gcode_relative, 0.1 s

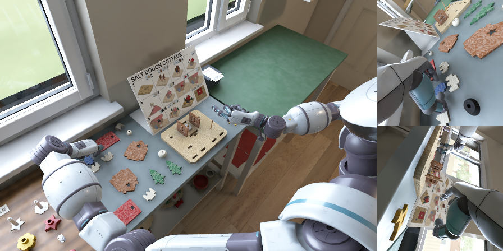R 650 -249 102, 91 -38 -15, 40 89 21, 42, tips 24 28 136, 30 124 155, 9 56 78. L 896 382 12, 24 2 -97, -7 100 0, 23, tips 24 -28 133, 25 -89 135, 9 -54 93. Base. Camera 226 533 926, 42 -50 -75, -72 -69 6

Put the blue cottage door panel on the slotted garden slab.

T1 G91 G1 X0.0 Y0.0 Z0.0 A0.0 B0.0 C0.0 S41.9
T2 G91 G1 X-0.6 Y0.0 Z-4.4 A0.0 B0.0 C0.0 S22.7
